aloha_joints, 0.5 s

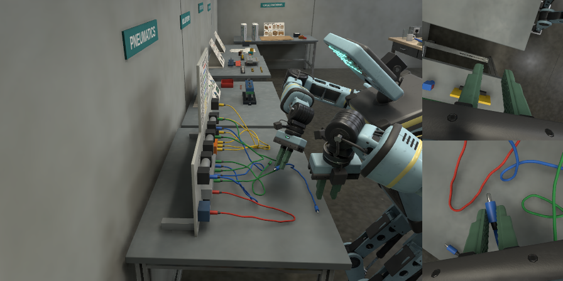R joints 134 21 -100 114 78 -62 58, 472 34 157, 37 34 -86, 67 -74 -1, 12. L joints 153 78 -99 103 117 -106 -55, 409 413 276, 2 -25 -97, -100 -5 0, 26. Torso joints 409. Base. Camera 655 1172 761, 6 -91 -40, -100 -6 -2
[2.673, 1.354, -1.735, 1.803, 2.045, -1.843, -0.955, 0.24, 2.334, 0.360, -1.740, 1.996, 1.359, -1.076, 1.011, 0.11, 0.409, 0.000, 0.000, 0.000]

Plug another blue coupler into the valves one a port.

[2.675, 1.353, -1.733, 1.802, 2.046, -1.845, -0.953, 0.24, 2.358, 0.168, -1.766, 1.590, 1.374, -1.250, 1.303, 0.00, 0.408, 0.000, 0.000, 0.000]
